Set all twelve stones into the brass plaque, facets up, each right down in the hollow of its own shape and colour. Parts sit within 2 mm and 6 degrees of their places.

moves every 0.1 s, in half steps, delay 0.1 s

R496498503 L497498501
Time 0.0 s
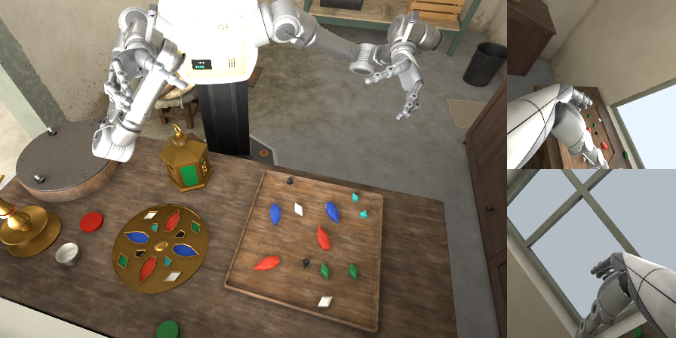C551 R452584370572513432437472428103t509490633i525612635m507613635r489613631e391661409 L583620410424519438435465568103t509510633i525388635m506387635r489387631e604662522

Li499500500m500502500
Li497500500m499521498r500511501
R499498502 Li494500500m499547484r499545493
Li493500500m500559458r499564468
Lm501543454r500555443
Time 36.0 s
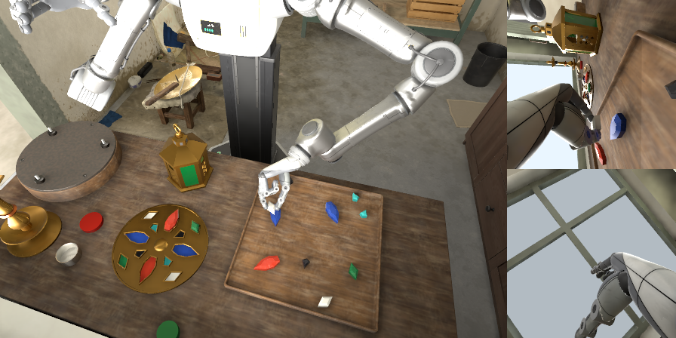C551 R425551374544513411416472454103t509490633i525612635m507613635r489613631e381628432 L504683365489567427599505490007t516466634i517434635m507452568r489453560e606607414

L397496477500528500500t501485495e433518437
L399498478500532500500t501485496e430520443
L399496478500534500500t501485496
L402496482500538500500t501485496
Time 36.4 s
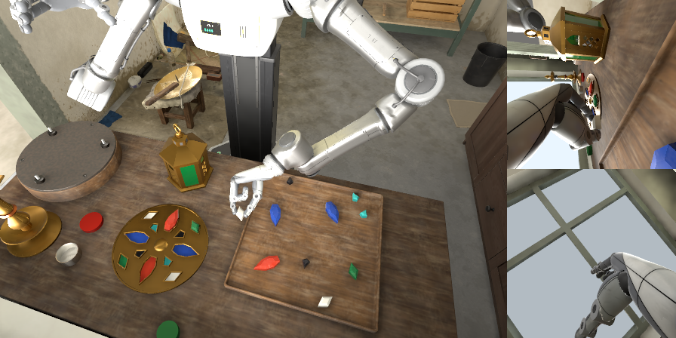C551 R425551374544513411416472454103t509490633i525612635m507613635r489613631e381627431 L482682360474567430595505469007t516466634i518434635m507452568r489453560e592611403

L400496485500542500500t501485495
L400498490500546500500t501485495
L400498494500550500500t501485495
L400502499502552501500t501485496
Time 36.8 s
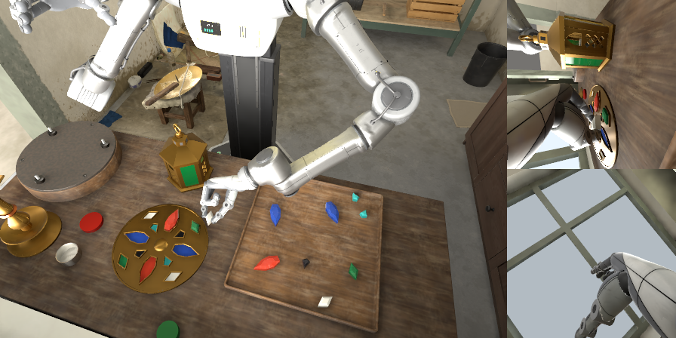C551 R425551374544513411416472454103t509490633i525612635m507613635r489613631e381627431 L461682357454567441581504441006t516466634i518434635m507452568r489453560e576620396

L399504505502556501500t501485496
L398510511500560500500t501485496
L397514518500562500500t501485495
L400516526501560498500t501485495
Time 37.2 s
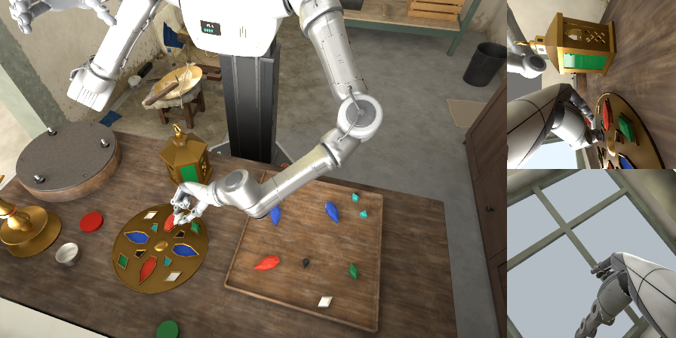C551 R425551374544513411416472454103t509490633i525612635m507613635r489613631e381627431 L439684359434566465550505414007t516466634i518434635m507452568r489453560e551626390

L409518530499556497500t501485495
L427516528501544494500t501485495
L451512522501530489500t501485496
L475504514500516491500t501485496
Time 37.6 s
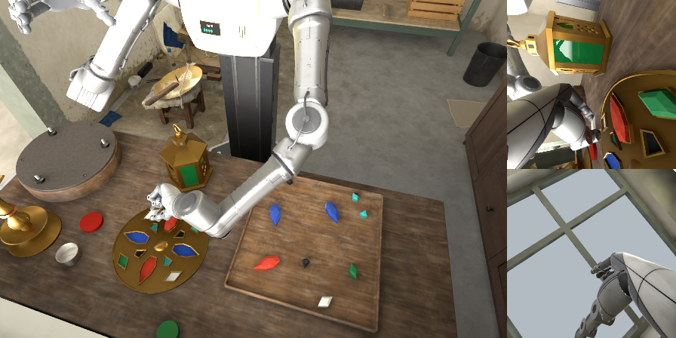C551 R424551374544513411416472454103t509490633i525612635m507613635r489613631e381627431 L421688365427568492516506401006t516466634i518434635m507452568r489453560e523626389

R503498504 L492500507t501485496
L501498503499500497500t502485495
hold
hold
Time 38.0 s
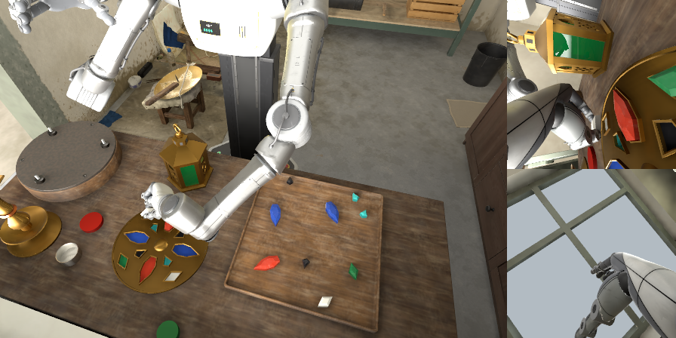C551 R425551374544513411416472454103t509490633i525612635m507613635r489613631e381627431 L419689367429570495512505401006t516466634i518434635m507452568r489453560e520625389

L499508502506508501500
L496516503512516504500
L496516503509514504500
L498512504
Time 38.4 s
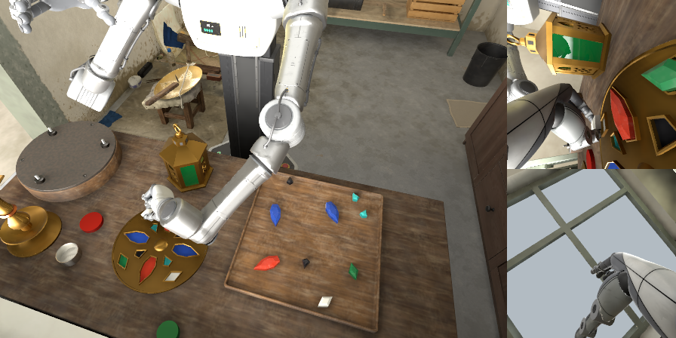C551 R424551374544513411416472454103t509490633i525612635m507613635r489613631e381627431 L418691367428569504505510401006t516466634i518434635m507452568r489453560e511627393

L503510504
L503508504
hold
hold
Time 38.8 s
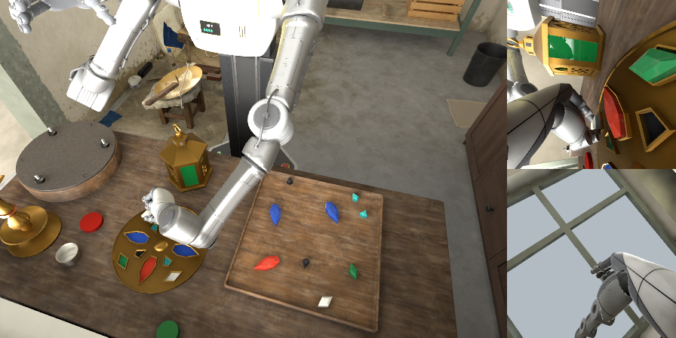C551 R425551374544513411416472454103t509490633i525612635m507613635r489613631e381627431 L418693367428569505504510401007t516466634i518434635m507452568r489453560e509628394

hold
hold
L500492504
L501486503
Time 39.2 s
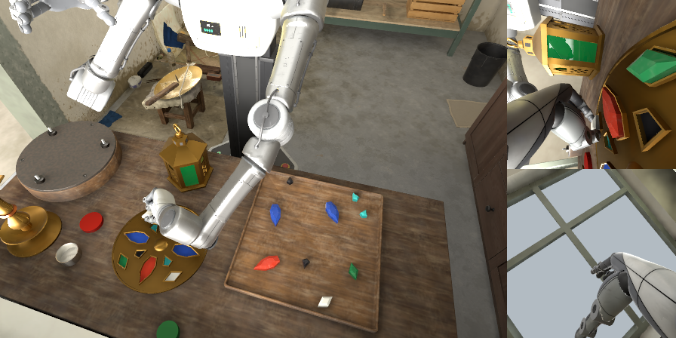C551 R425551374544513411416472454103t509490633i525612635m507613635r489613631e381627432 L418693367428569504504510401006t516466634i518434635m507452568r489453560e510628393

L499486502
hold
hold
hold
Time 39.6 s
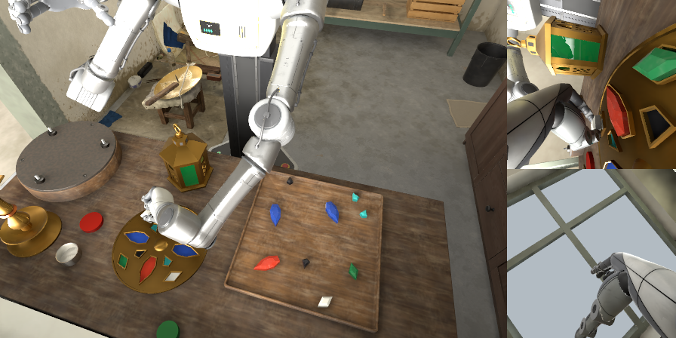C551 R424551374544513411416472454103t509490633i525612635m507613635r489613631e381627432 L418691366428569505504510401006t516466634i518434635m507452568r489453560e510627393

hold
hold
L504496504
hold
L505496503
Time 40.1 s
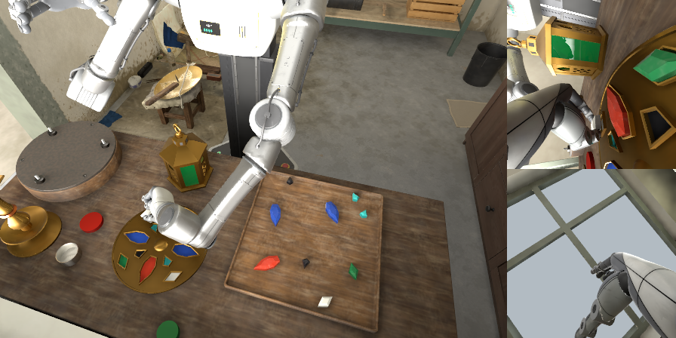C551 R424551374544513411416472454103t509490633i525612635m507613635r489613631e381627431 L418691367428569504504510401006t516466634i518434635m507452568r489453560e511627393

hold
hold
L503498504
L502502505497488501500
L500502509492468503500e582526497
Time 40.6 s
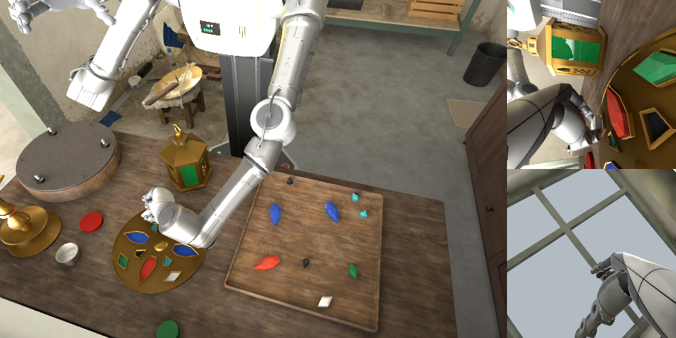C551 R424551374544513411416472454103t509490633i525612635m507613635r489613631e381627431 L418691366428569504504510401006t516466634i518434635m507452568r489453560e513627392

L502500510490458506500e600532501
L504498506493470505500e563524505
L503504504
L499508502
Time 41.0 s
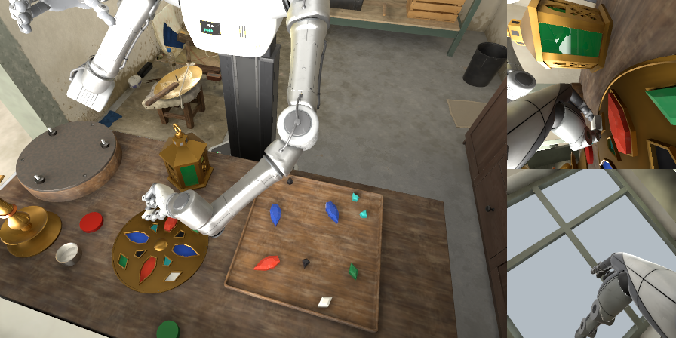C551 R425551374544513411416472454103t509490633i525612635m507613635r489613631e381627432 L419692367428567484526505404006t516466634i518434635m507452568r489453560e527632392

L499508502
hold
hold
hold
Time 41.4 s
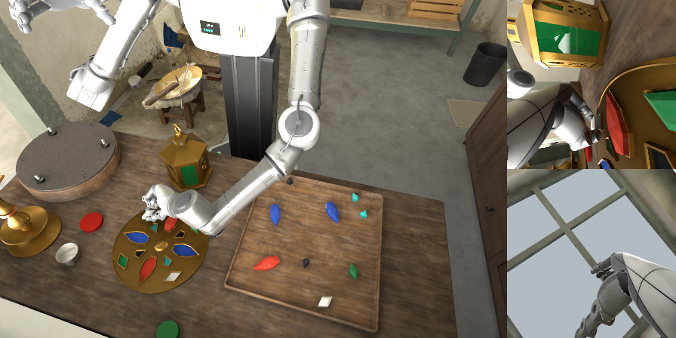C551 R425551374544513411416472454103t509490633i525612635m507613635r489613631e381627432 L418692367427567484526505404006t516466634i518434635m507452568r489453560e527632392

hold
L503494504500500500500
L503486504
L501486503
L501490503
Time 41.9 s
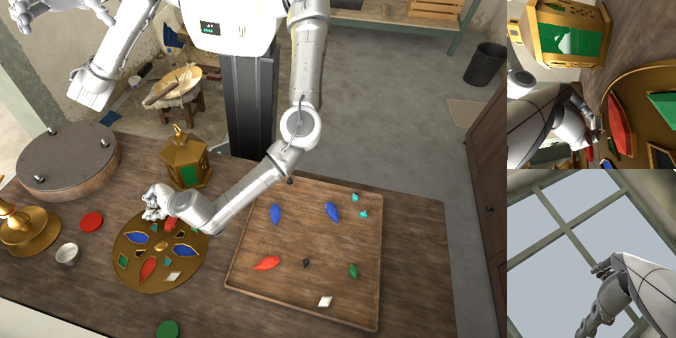C551 R424551374544513411416472454103t509490633i525612635m507613635r489613631e381627431 L418691367427567484526506404006t516466634i518434635m507452568r489453560e528631392

hold
hold
L502498501t504485496i501515495
hold
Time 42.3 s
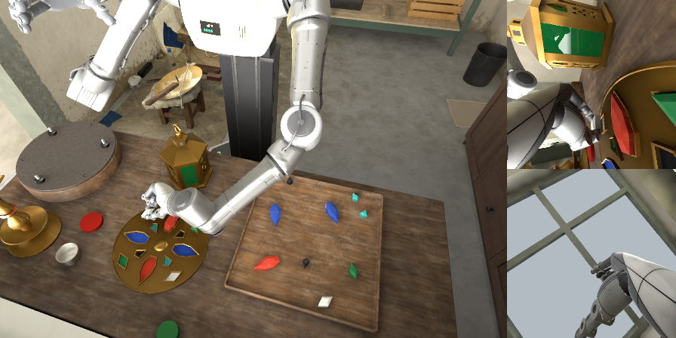C551 R424551374544513411416472454103t509490633i525612635m507613635r489613631e381627431 L419691367427567484526506404007t516466634i517434635m507452568r489453560e528631392

Lt504485496
L500498500t504485495
Lt504485495
Lt504485495
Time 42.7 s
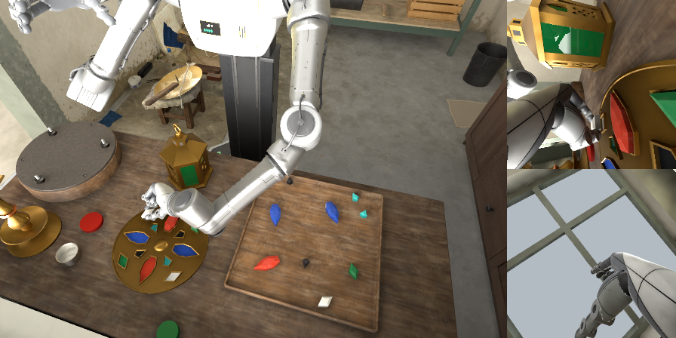C551 R424551374544513411416472454103t509490633i525612635m507613635r489613631e381627431 L418691366427567484526506404006t516466634i517434635m507452568r489453560e528631392

hold
hold
L503502499504524496500
L504502497506544492500
L499502497505536494500
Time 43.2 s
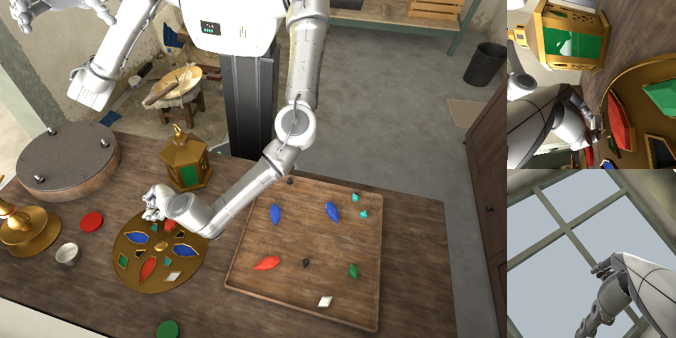C551 R425551374544513411416472454103t509490633i525612635m507613635r489613631e381627431 L419691366427569497511508401006t516466634i517434635m507452568r489453560e518629392

L499506502
L503508504
L503506504
hold
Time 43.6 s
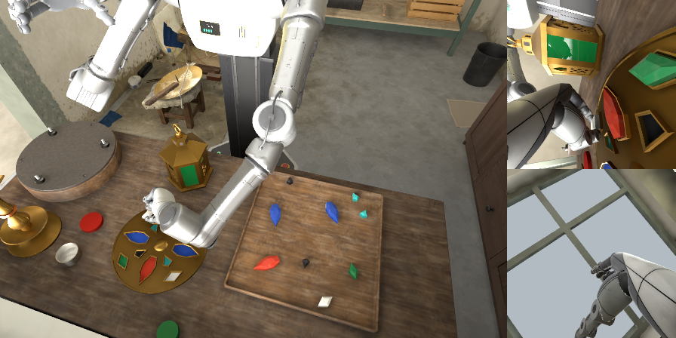C551 R425551374544513411416472454103t509490633i525612635m507613635r489613631e381627431 L419693366428570502505509401006t516465634i517434635m507452568r489453560e511629393

L502500501
hold
hold
Lt503489497i502512496
L503496504t501496499i501504499
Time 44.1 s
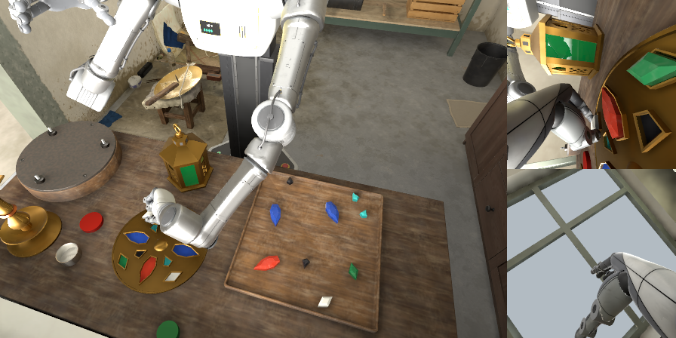C551 R424551374544513411416472454103t509490633i525612635m507613635r489613631e381627431 L419693366428570502505508400006t516465634i517433636m507452568r489453560e511629394

Lt500501500i500499500
hold
Lt500501500i500499500
hold
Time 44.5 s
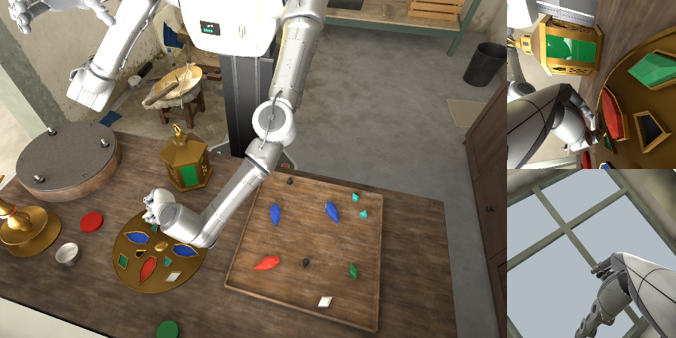C551 R424551374544513411416472454103t509490633i525612635m507613635r489613631e381627431 L419693366429570502505508400009t516467634i517431636m507452568r489453560e512629393

Lt500503500i500497500
Lt499503500
Lm500500501
Li500498500m500501505r500502505
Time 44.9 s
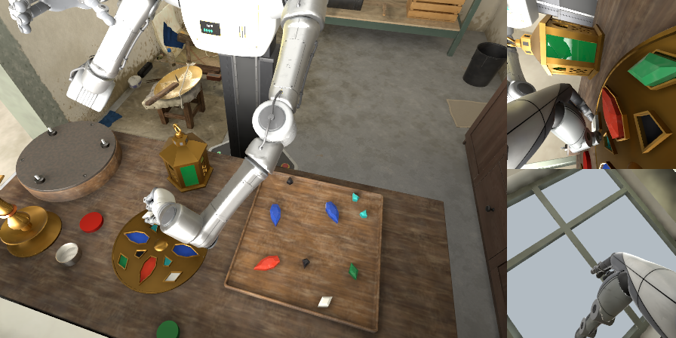C551 R424551374544513411416472454103t509490633i525612635m507613635r489613631e381627431 L419693366428570502505508400013t515470634i517429636m507452568r489453560e512629393

Lm500500506r500503507
L502496505m500501508r500502508
Lr500501506
Lm500500505
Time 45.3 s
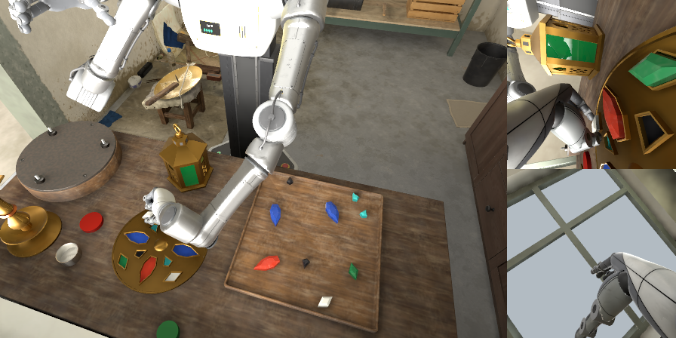C551 R424551374544513411416472454103t509490633i525612635m507613635r489613631e381627431 L419693367429570502505508400014t515470634i517427636m507453576r489456569e512629393

Lr500500502
Lm500500502r500500501
L501494503m500500502
L501486503
L509476500499498502500t499503501i499499500
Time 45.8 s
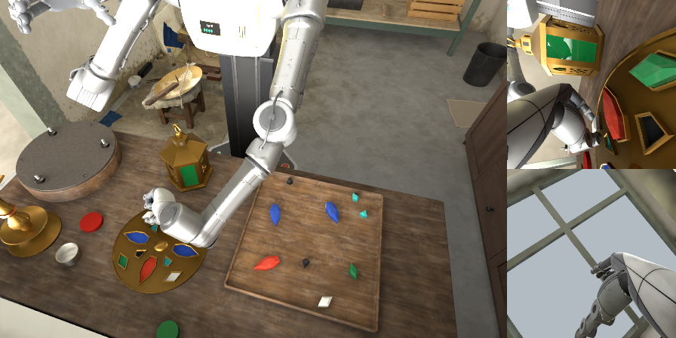C551 R424551374544513411416472454103t509490633i525612635m507613635r489613631e381627431 L419693367429570502505508400014t515470634i517427636m507453580r489456571e512628393

L523468494498496504500
L543466486500490504500t500502500
L564466476499484506500
L583472468499480506500
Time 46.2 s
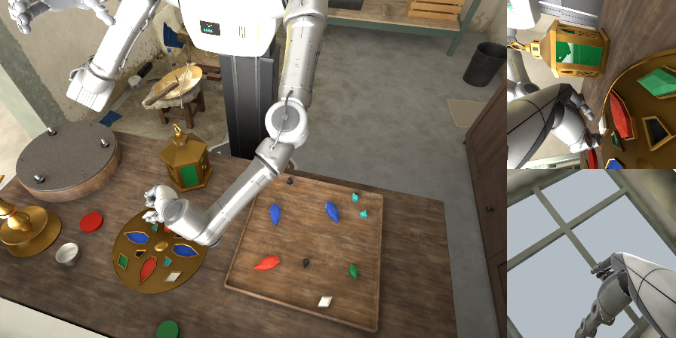C551 R424551374544513411416472454103t509490633i525612635m507613635r489613631e381627431 L424687364427568498511508401017t515473634i516426636m507453580r489456571e527626389

L595478463501478503500
L599484458500476500500
L598490457500474500500
L597496459500474500500
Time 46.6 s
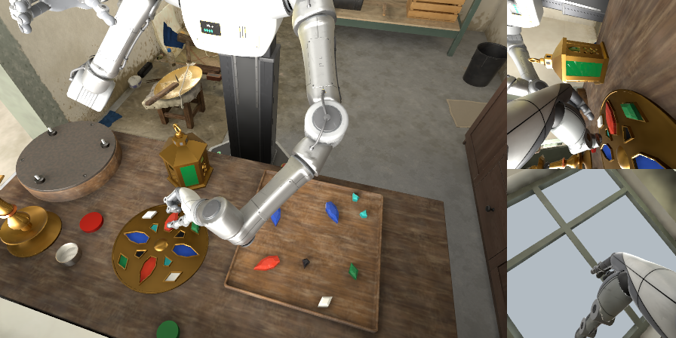C551 R425551374544513411416472454103t509490633i525612635m507613635r489613631e381627432 L444683355428567485527507404017t515473634i516426636m507453580r489456571e550625390

L597496459500476500500
L597498459498476499500
L597498459498474499500
L597500459500474500500
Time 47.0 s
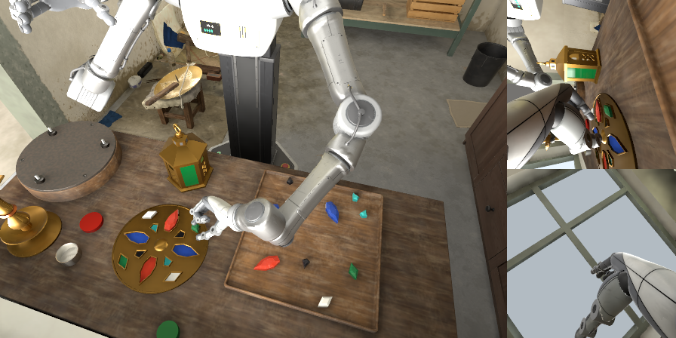C551 R425551374544513411416472454103t509490633i525612635m507613635r489613631e381627432 L464682346432568472544507410017t515473634i516426636m507453580r489456571e567624394

L598498457499476502500
L595500458498476499500
L595498458498474499500
L595496458498474499500
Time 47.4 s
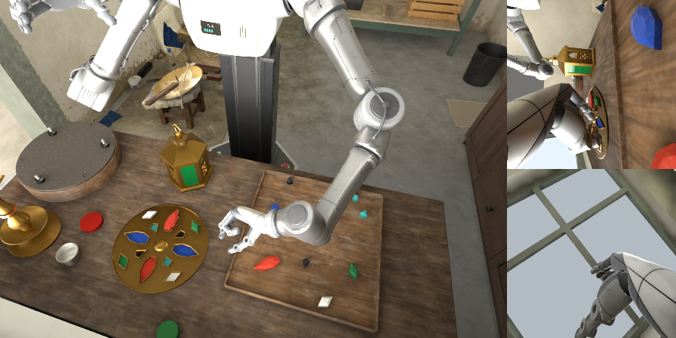C551 R425551374544513411416472454103t509490633i525612635m507613635r489613631e381627432 L485683336438568460559506420017t515473634i516426636m507453580r489456571e579623399

L595498458498474499500
L595498458498474499500
L593500457500474500500
L594502456498474499500
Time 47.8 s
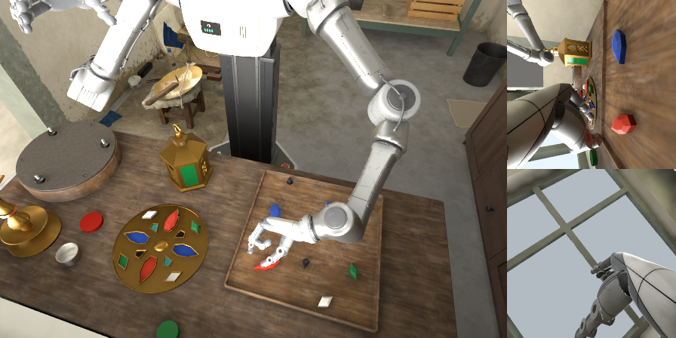C551 R425551374544513411416472454103t509490633i525612635m507613635r489613631e381627432 L505682326447567449573506432017t515473634i516426636m507453580r489456571e588622405

L593506457498474499500
L595508458498474499500
L595512458498474499500
L590514460498474499500
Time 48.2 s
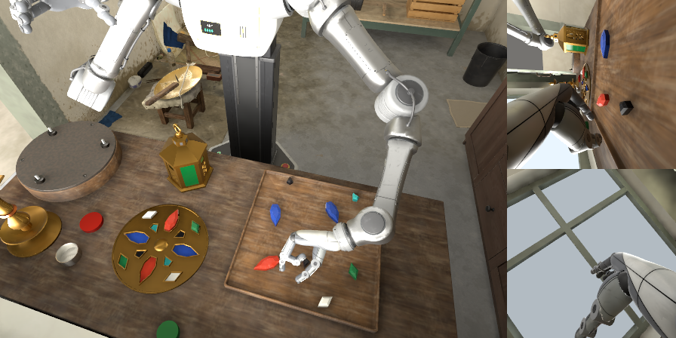C551 R425551374544513411416472454103t509490633i525612635m507613635r489613631e381628432 L526684317457567440584506446017t515473634i516426636m507453580r489456571e592622408

L581518464501478498500
L564516470504482497500
L540510478504488496500
L519504489504492496500
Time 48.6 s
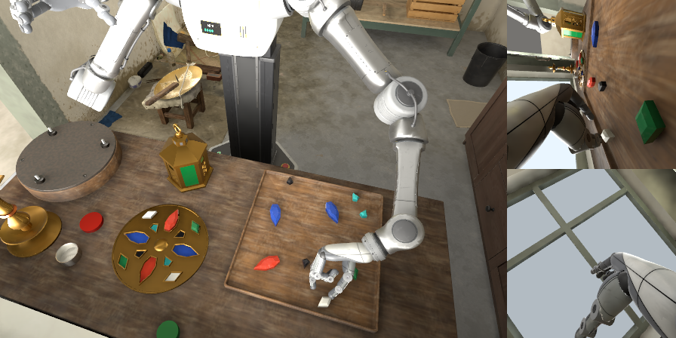C551 R425551374544513411416472454103t509490633i525612635m507613635r489613631e381628432 L542688309467569435591506459017t515473634i516426636m507453580r489456571e590624408

L508500497504496497500
hold
L498496504
hold
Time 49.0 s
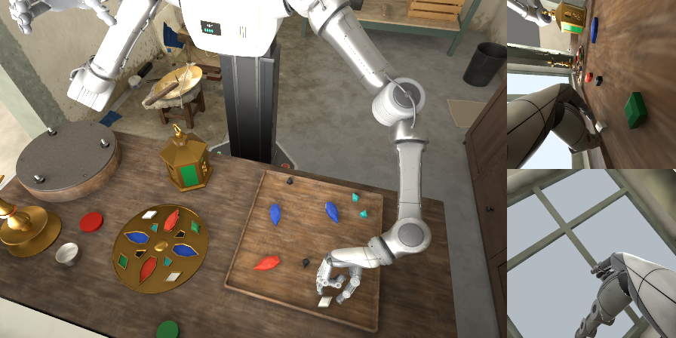C551 R425551374544513411416472454103t509490633i525612635m507613635r489613631e381628432 L544689308469571436592505461017t515473634i516426636m507453580r489456571e590623407

L494500499
L486506493
L483510489499500497500
L486514493
L493512496t500497500i500505499
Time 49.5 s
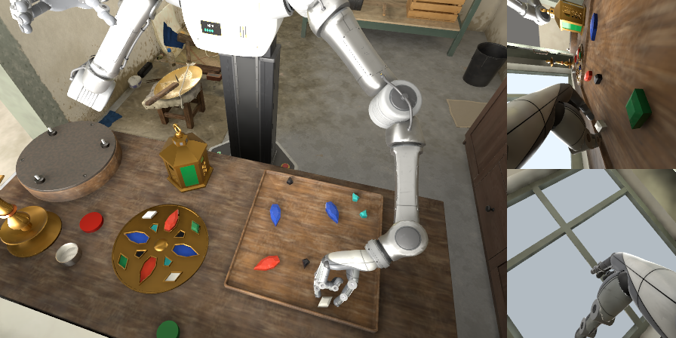C551 R425551374544513411416472454103t509490633i525612635m507613635r489613631e381628432 L541691306470571436592504461017t515473634i516426636m507453580r489456571e586625405

L496508500t501496500i501507499
L498504504t501496500i501506500
Lt500496500i500504500
Li500503500
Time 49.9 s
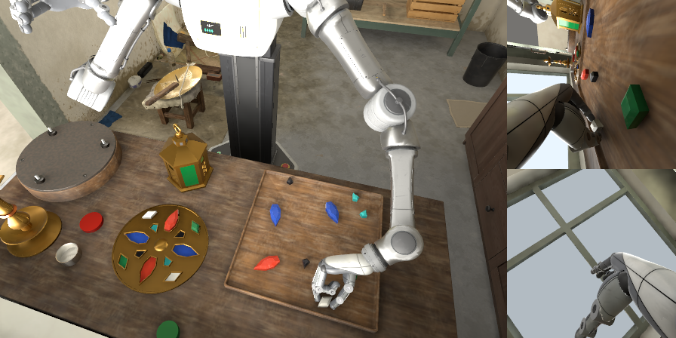C551 R425551374544513411416472454103t509490633i525612635m507613635r489613631e381627432 L541693305470571436592504461010t515469634i517432635m507453580r489456571e584626405

Lt501497500
Li501504499
Lt500492498i501510497m500500497r500500498
Lt501486496i502515495r500500497
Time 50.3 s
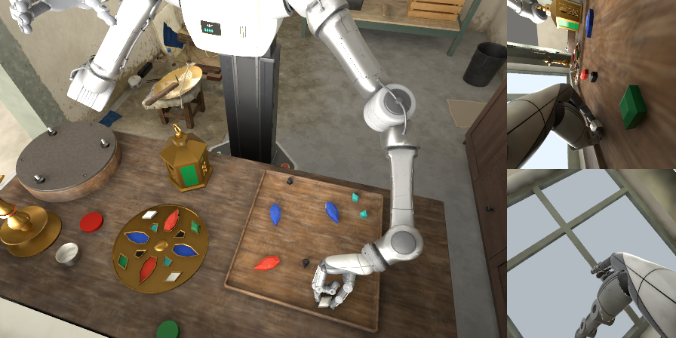C551 R425551374544513411416472454103t509490633i525612635m507613635r489613631e381628432 L541693305470571436592504461009t516468634i517433635m507453580r489456571e584626404

Lt501485495m500500496r500500497
L496496503t501485495i502515495m500500497r500500497
Lt501485496m500500497r500500497
L496496503t501486496m500500497r500500497
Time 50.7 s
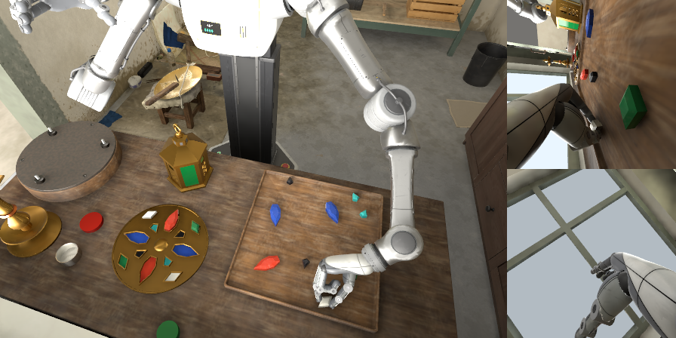C551 R425551374544513411416472454103t509490633i525612635m507613635r489613631e381628432 L541693305470571436592504461007t516467634i517435635m507453576r489456567e584626404

L496496503t501486496m500500497r500500497
Lt501485496m500500497r500499497
Lt501485496m500500497r500499497
L498494504t501485496m500500497
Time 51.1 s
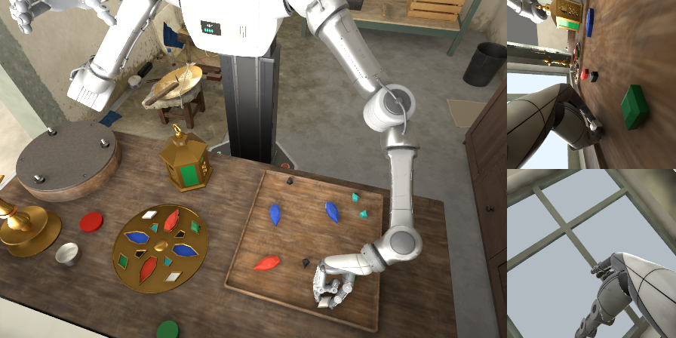C551 R425551374544513411416472454103t509490633i525612635m507613635r489613631e381628432 L540693305470571436592504461007t516467634i517435635m507452572r489456563e584626404

L498486504t501485496m500500497r500499498
L498478504t501485496m500500497
L484470505499500502500t501485495m499499498r500499499
L466466510496500503500t501485495r499499499
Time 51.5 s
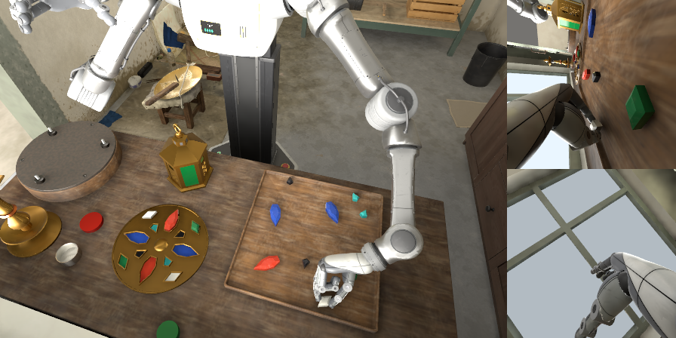C551 R425551374544513411416472454103t509490633i525612635m507613635r489613631e381628432 L540691305470571436592504461007t516467634i517435635m508452569r489454561e586624405

L439464514494500504500t501485495e517486506
L419468518492500503500t501486496
L400474521t501486496
L388480522t501486496
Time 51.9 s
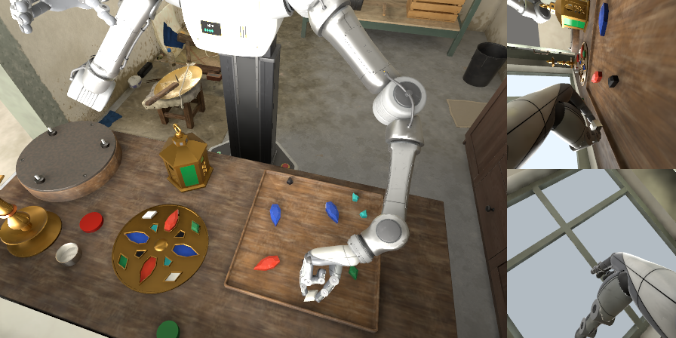C551 R425551374544513411416472454103t509490633i525612635m507613635r489613631e381628432 L527684307469567433592504461007t516467634i517435635m507451568r488454560e590622406

L384486522499500502500t501486496
L384490522t501486496
L385494523t501486496
L385496523t501486496
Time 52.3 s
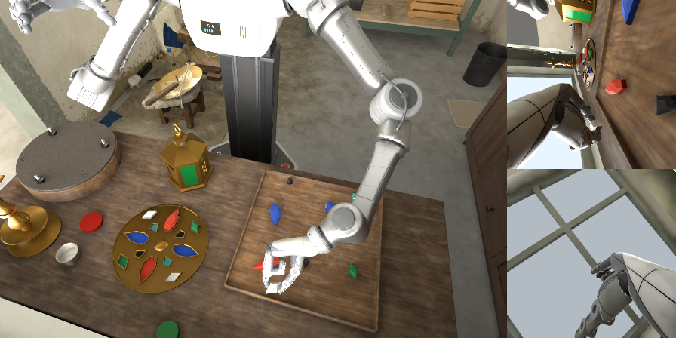C551 R425551374544513411416472454103t509490633i525612635m507613635r489613631e381627432 L503682311469567433592504462007t516467634i517435635m507451568r488454560e584622402

L386498521500502500500t501486496
L385500523t501486496
L385502523t501486496
L385506523t501486496
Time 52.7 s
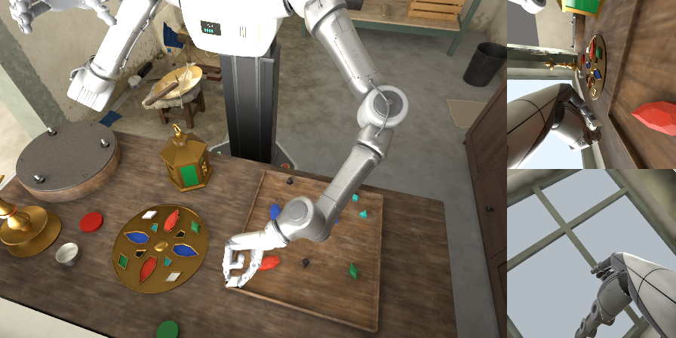C551 R425551374544513411416472454103t509490633i525612635m507613635r489613631e381627431 L479683315468567433592504461007t516467634i517435635m507451568r488454560e572623396

L386510521t501486496
L386514521t501486496
L395516521t501486496
L408518519503500499500t501486496
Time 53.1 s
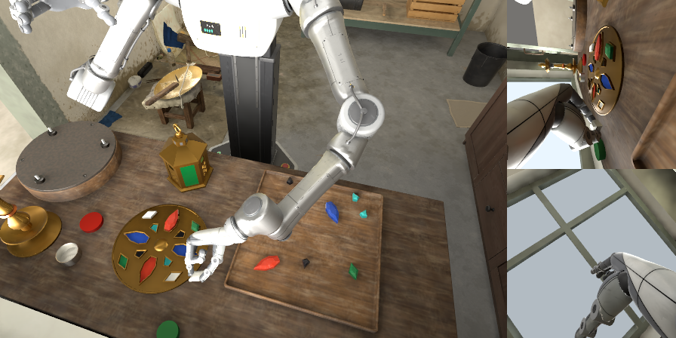C551 R425551374544513411416472454103t509490633i525612635m507613635r489613631e381627431 L456686319468567433592504461007t516467634i517435635m507451568r488454560e556625391

L435514514505500498500t500486496
L458506508508500497500t500486496
L482502504t500486496
Lt500485496
